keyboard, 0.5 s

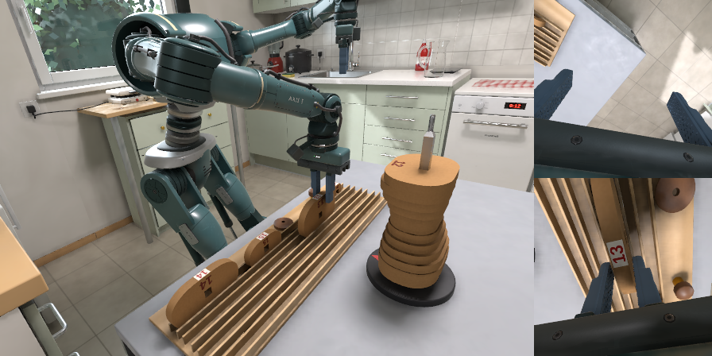R 108 341 629, 0 100 0, -77 0 64, 24. L 238 90 1001, 0 100 0, 28 0 96, 110. Base. Camera 433, -3 41 91, 100 8 0

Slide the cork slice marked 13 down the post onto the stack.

R> x24
